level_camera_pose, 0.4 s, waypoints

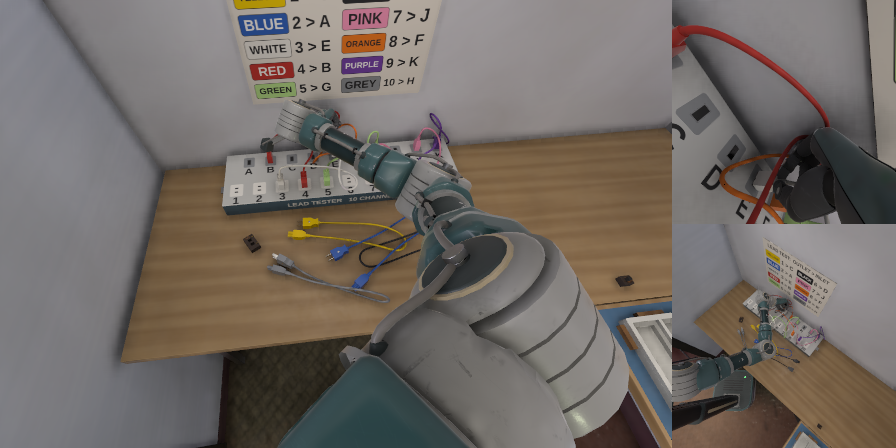R -9 603 644, 52 85 8, -12 -2 99, 0, tips 15 42 121, 16 57 123, 6 43 65, -10 42 57, -22 41 52. Base. Head -45 57. Camera 692, 0 84 54, 100 0 0
R498651411552585508488498599000t500500500i500500500m500500500r500500500l500500500 B500500500 E500500

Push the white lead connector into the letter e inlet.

R498656409552585507488499599000t505530483i507468483m500501499r500501499l500500499
